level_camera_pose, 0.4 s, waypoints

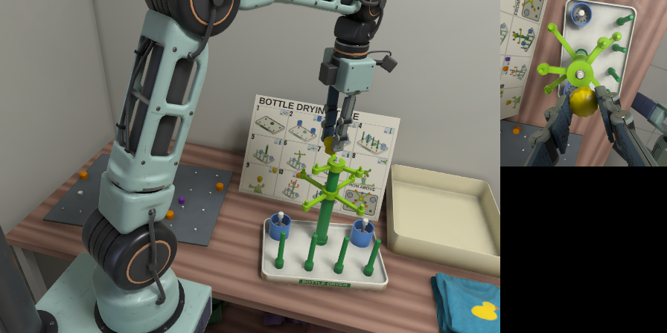R 202 412 722, 0 100 -1, 33 -1 -95, 32. Base. Camera 747, 3 57 82, 100 -5 0
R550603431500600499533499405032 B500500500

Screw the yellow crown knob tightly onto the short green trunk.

R552604431500600499533499405000
